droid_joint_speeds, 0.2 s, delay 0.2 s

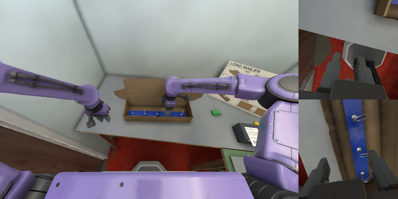R joints 110 35 61 108 -56 -81 1, 467 -113 142, 1 1 -100, 100 -3 1, 70. L joints 164 12 4 134 -14 -38 28, 372 245 181, 0 -1 -100, -3 -100 1, 28. Torso joints 779. Base. Head 0 53. Camera 125 2 687, 60 0 -80, 0 -100 0

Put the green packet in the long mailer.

[0.16, 0.82, -0.12, 0.23, -0.03, -0.36, -0.45, 0.26, -0.03, 0.01, -0.01, -0.01, -0.02, 0.02, -0.01, 0.70, 0.006, 0.000, 0.000, 0.00, 0.00, 0.00]
